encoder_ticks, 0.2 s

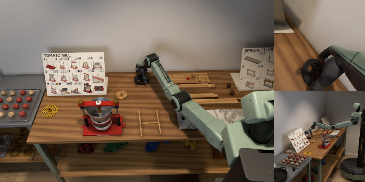R joints -31 71 36 -3 -70 5, 809 452 850, 0 0 -100, 90 44 0, 115, tips 19 -13 147, 31 125 149, 8 126 150, -13 48 80. Torso joints 395. Base. Camera -423 374 1948, 70 7 -72, 8 -100 -2
1693,2858,2456,2012,1248,2106,115,19,-13,147,31,125,149,8,126,150,-13,48,80,395,0,0,2048

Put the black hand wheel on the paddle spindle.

1693,2861,2417,2011,1286,2109,115,19,-13,147,31,125,149,8,126,150,-13,48,79,395,0,0,2048
